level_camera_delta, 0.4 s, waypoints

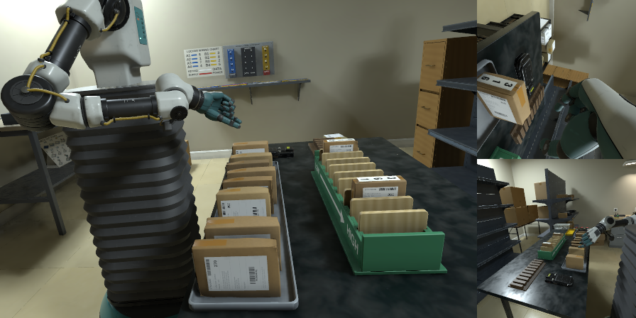R -20 177 899, 84 54 -6, 7 0 100, 30, tips 15 15 125, 15 77 125, 6 43 74, -9 40 66, -21 39 59. Base. Camera 1093, -3 31 95, 100 9 0

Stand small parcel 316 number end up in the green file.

R481516508500500498501t500500500m500500500r500500500l500500500 B500500500
